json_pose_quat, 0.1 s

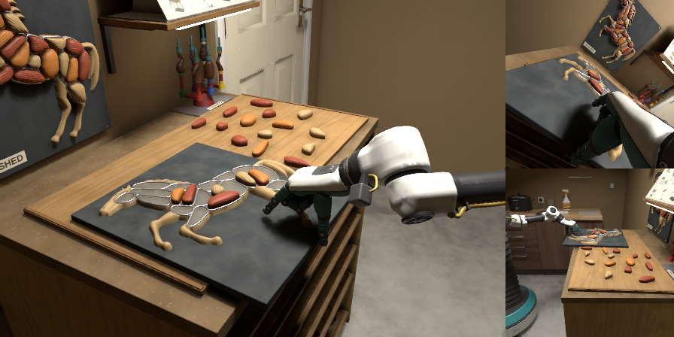R 521 -443 32, 19 -16 -97, 72 -65 25, 67, tips 16 -8 124, 15 105 124, 7 44 75, -10 40 66, -21 39 60. Base. Camera 723 134 471, -19 -86 -47, -98 22 -1
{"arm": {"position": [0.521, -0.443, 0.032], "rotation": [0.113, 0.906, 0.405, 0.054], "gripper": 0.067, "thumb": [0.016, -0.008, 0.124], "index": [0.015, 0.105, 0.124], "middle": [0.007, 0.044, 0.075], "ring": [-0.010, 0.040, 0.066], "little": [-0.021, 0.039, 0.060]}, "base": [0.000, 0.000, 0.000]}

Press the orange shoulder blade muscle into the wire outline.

{"arm": {"position": [0.524, -0.449, 0.032], "rotation": [0.120, 0.903, 0.408, 0.054], "gripper": 0.053, "thumb": [0.010, 0.011, 0.126]}}
